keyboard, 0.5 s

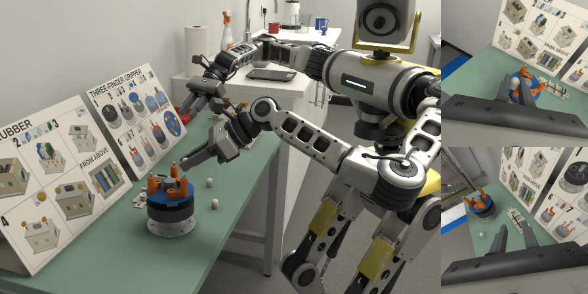R -92 399 1193, -54 57 -62, -75 0 66, 30. L -71 406 864, -83 55 -1, -1 0 100, 18. Base. Camera 603, 0 39 92, 100 -1 0

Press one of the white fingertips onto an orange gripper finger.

L> a7 f9 w19 x17
